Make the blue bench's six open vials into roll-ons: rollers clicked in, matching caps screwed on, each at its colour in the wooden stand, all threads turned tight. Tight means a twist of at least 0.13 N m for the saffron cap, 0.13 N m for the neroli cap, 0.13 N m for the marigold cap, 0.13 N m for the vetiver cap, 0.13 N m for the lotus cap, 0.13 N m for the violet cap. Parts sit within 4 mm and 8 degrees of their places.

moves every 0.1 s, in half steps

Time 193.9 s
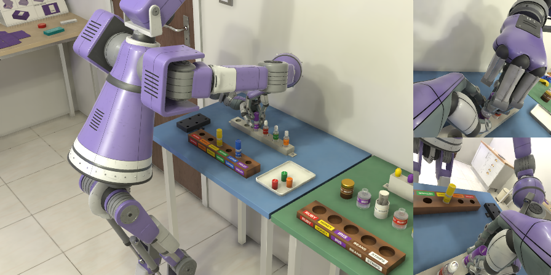C531 R536744695500600500403500525012t515534624i523560625m506561625r490543556e543674626 L536754697525553419404500471014t515468624i524440625m507439626r490458556e430709726

R501500498500592500500t503522492i498489496e537478414
R501500498500602500500
R500500497500596500500
R500500500502586501500e514444460
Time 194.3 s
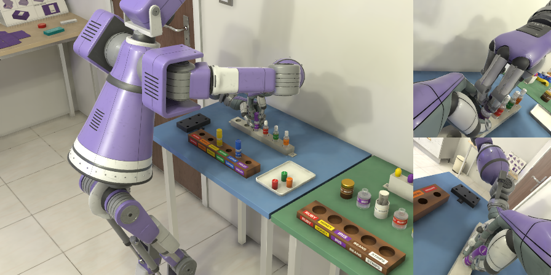C531 R536744695501600499439501579012t514534624i524560625m506561625r490543556e549668610 L536754696525553419404500471014t515468624i524439625m507439626r490458556e430709726

R500500500502562501500
R500500500502542501500
R500500500500532500500
R500500500501528498500 Lt502489497i499507498m499508497r500499500
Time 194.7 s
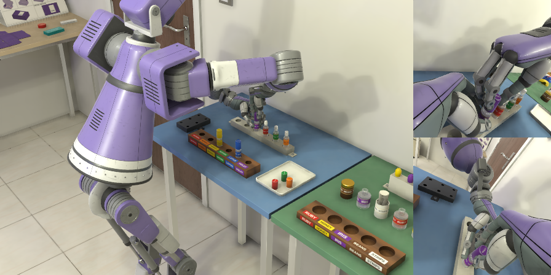C531 R536744695500600500471500596012t514534624i524560625m506561625r490543556e549658609 L536754696525553419404500471014t515468624i524439625m507439626r490458556e430709726

R500500500501528498500
R500500500500530500500
R498500499499528502500t503518494i498491497
R496502499499538502500t503515495i499492497m500491496
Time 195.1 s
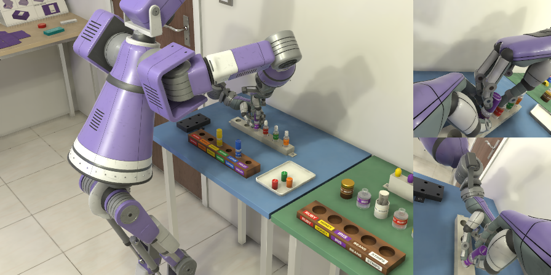C531 R536744695500600500490500599012t514534624i524560625m506561625r490543556e547648615 L536754697525553419404500471014t515468624i524440625m506439626r490457556e430709726

R498502499499558502500t503514495
R504500498500574500500t503516494e512576466
R504500501501588498500t503519493i498491497m499490495
R502500504500600497500t503521492i498490497m499489495e492550529
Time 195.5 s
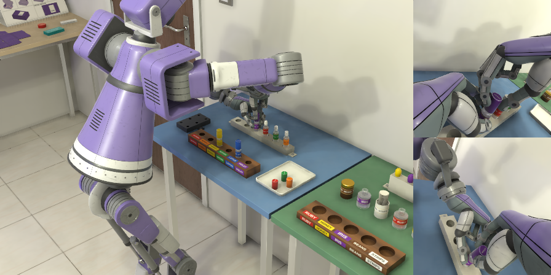C531 R536744695500600500536500593012t515533624i524559625m506561625r490543556e550661608 L536754696525553419404500471014t515469624i524440625m506439626r490457556e430709726

R502500501500610500500t503522491i497489496m499488494
R502500501500612500500t503522492e476534571
R501502498500610500500
R500500500498612499500e462528585
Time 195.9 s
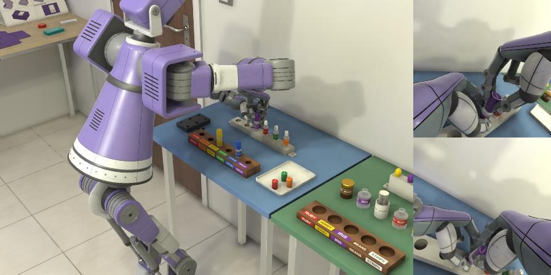C531 R536744695499600501591500541011t515534624i523560625m505560624r490543556e545670621 L536754696525553419404500471014t516469624i524440625m506440626r490457556e430709726

R500502500498612499500e457524584
R500500500498612499500
R501500498498600499500e457530563
R501500498498588499500
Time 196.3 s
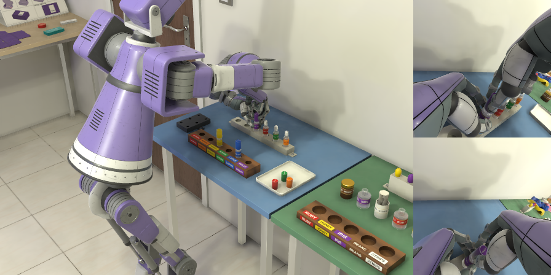C531 R536744695499600501594501466011t515534624i523560625m505560624r490543556e537675636 L536754696525553419404500471014t516469624i524440625m506439626r490457556e430709726

R500500497498562499500
R498500499498528499500
Rt502518493i499491496m501491496
Rt502516495i499492497m501492497
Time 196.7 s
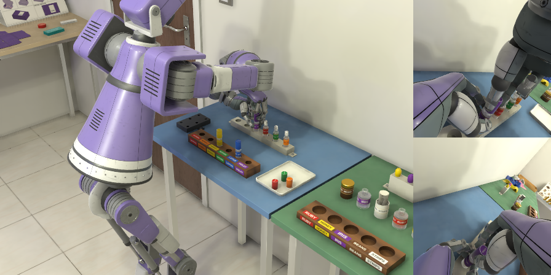C531 R536744695500600500580500440011t515534624i524560625m505560624r490543556e533678640 L536754696525553419404500471014t515469624i524440625m506440626r490457556e430709726

Rt502517494i498491497m500491496
R501500498500498500500t501509498i499496499m500495498
R500500500t500501500i499500500m499500500
R500500500500494500500t500499500i500501500m500501500
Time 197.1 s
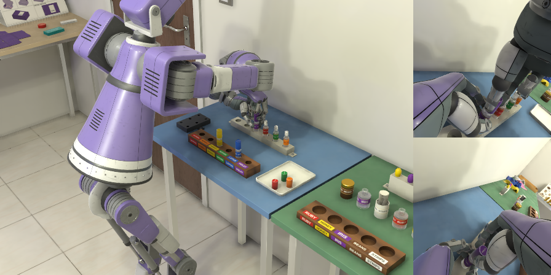C531 R536744695500600500581500441013t515532624i524560625m506561625r490543556e533678640 L536754696525553419404500471014t515469624i524440625m506440626r490457556e430709726

R499500502500490500500t500499500i500502500m499502500
R500500500500476500500t500499500i500502500m500502500
R498500499500456500500t500499500e521482478
R501500498500432500500t500499499
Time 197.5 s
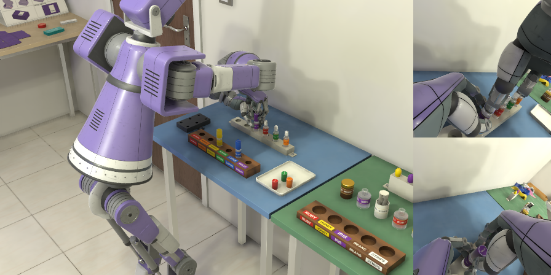C531 R536744695500600500590500456018t515530624i524563625m505563625r490543556e535677638 L536754697525553419404500471014t515469624i524440625m506440626r490457556e430709726

R501500498500410500500
R501500498500398500500e545464436
R498498499502394501500
R498500499502392501500m500500499e541462422
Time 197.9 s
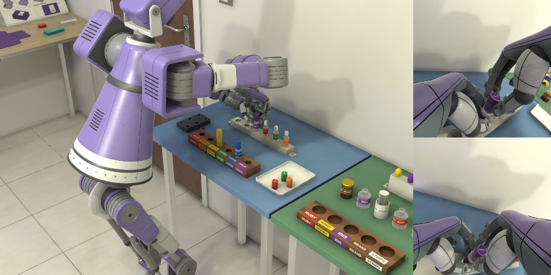C531 R536744695500600500597500524019t515530623i524563625m505564625r490543556e544670625 L536754697525553419404500471014t515469624i524440625m506440626r490457556e430709726

R500500500500392500500
R501500498500392500500e525466425
R501500498499392502500
R503500500500394503500e511454458
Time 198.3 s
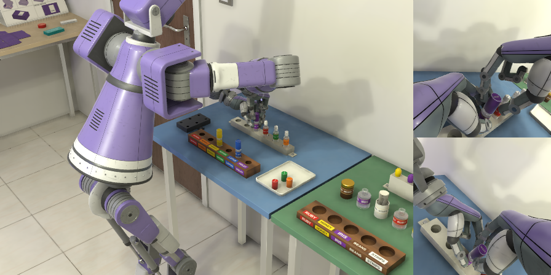C531 R536744695501600499553500585019t515530623i524564625m505563624r490543556e549663611 L536754697525553419404500471014t515469624i524440625m506440626r490457556e430708726

R500502500500402503500i500499499
R499498502500416503500
R502496504502442501500e482424544
R500498503502462501500e474430557
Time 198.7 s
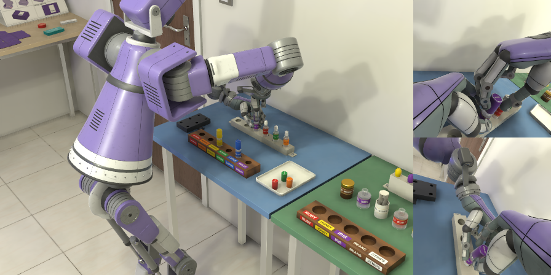C531 R536744695500600499497501600019t515530623i524563625m505564624r490543556e548650613 L536754697525553419404500471014t515469624i524441625m506440625r490457556e430709726

R500500503503476500500i499499500e476450545
R505500504501480498500
R504498501500478500500i500500501
R501500496499476502500
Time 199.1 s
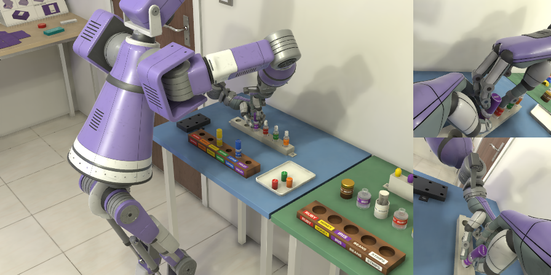C531 R536744695500600500481500598019t515530623i523563625m505564624r490543556e548650614 L536754697525553419404500471014t515469624i524441625m506440625r490457556e430709726

R503498497500476500500
R499500502500476500500e507556475
R499500502500472500500i500500499
R503500500500450500500e497582487
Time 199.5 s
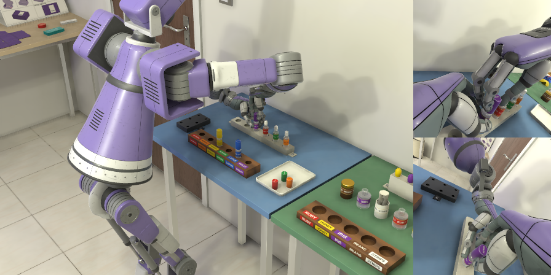C531 R536744695500600500463500593019t515530623i524564625m505564624r490543556e550661608 L536754697525553419404500471014t516469624i524441625m506440625r490457556e430709726

R503500500500426500500e490592510
R501504498500408500500
R499500502500396500500i500499500
R499496504500400500500 Lt500487496m500506497
